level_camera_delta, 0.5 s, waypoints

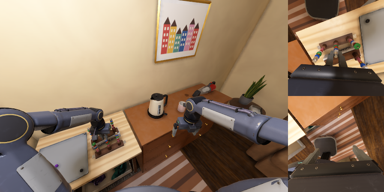R 232 505 318, 0 100 0, 100 0 5, 110. L -262 606 351, 1 100 0, -100 1 -7, 15. Base. Camera 1568, 0 60 80, 100 0 0

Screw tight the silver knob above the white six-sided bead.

R501500500501500500500 L501500500500500500515 B500500500
